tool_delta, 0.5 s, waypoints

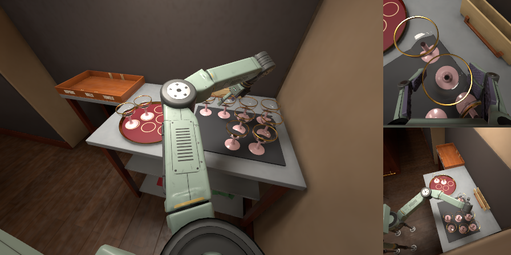R 181 402 628, -32 86 39, 77 0 64, 89. Camera 508, 0 69 72, 100 0 0

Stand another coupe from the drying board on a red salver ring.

R563489403500500500496
